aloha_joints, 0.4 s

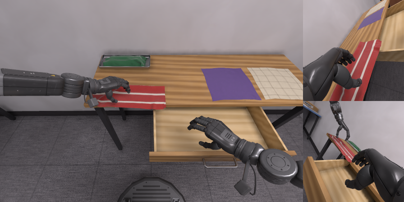R joints 10 87 -56 144 -48 -21 105, 295 -169 900, 38 38 -85, 64 55 53, 57, tips 15 11 124, 21 83 125, 4 83 125, -12 84 121, -27 86 109. L joints 108 48 -136 105 14 -1 80, 498 140 891, 17 -24 -96, -61 73 -29, 58, tips 15 -10 124, 21 -83 125, 4 -83 125, -13 -84 121, -28 -86 110. Torso joints 295. Base. Head 0 50. Camera 86 -1 1379, 61 0 -79, 0 -100 0
[1.881, 0.836, -2.376, 1.837, 0.242, -0.012, 1.401, 0.60, 0.015, -0.010, 0.124, 0.021, -0.083, 0.125, 0.004, -0.083, 0.125, -0.013, -0.084, 0.121, -0.028, -0.086, 0.110, 0.170, 1.526, -0.977, 2.508, -0.833, -0.364, 1.830, 0.60, 0.015, 0.011, 0.124, 0.021, 0.083, 0.125, 0.004, 0.083, 0.125, -0.012, 0.084, 0.121, -0.027, 0.086, 0.109, 0.295, 0.000, 0.000, 0.000, 0.000, 0.872]

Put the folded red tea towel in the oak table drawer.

[1.947, 0.731, -2.477, 1.718, 0.258, 0.149, 1.429, 0.60, 0.015, -0.011, 0.124, 0.021, -0.083, 0.125, 0.004, -0.083, 0.125, -0.013, -0.084, 0.121, -0.027, -0.085, 0.109, 0.611, 1.385, -1.196, 2.456, 0.139, -0.307, 0.975, 0.60, 0.015, 0.011, 0.124, 0.021, 0.084, 0.126, 0.004, 0.083, 0.125, -0.012, 0.084, 0.121, -0.027, 0.085, 0.109, 0.295, 0.000, 0.000, 0.000, 0.001, 0.872]
